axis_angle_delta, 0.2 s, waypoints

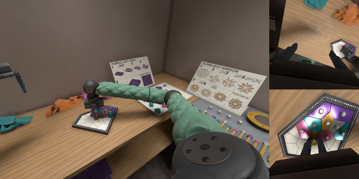R 702 -334 29, 0 0 -100, -59 -81 0, 20. L 788 -9 294, 0 0 -100, 0 -100 0, 110. Base. Camera 125 -70 552, 59 -64 -49, -74 -68 1

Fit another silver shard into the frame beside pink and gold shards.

right position: 0.0 0.0 0.3; gripper: 2.6
left position: 0.0 0.0 0.0
base: 0.0 0.0 0.0
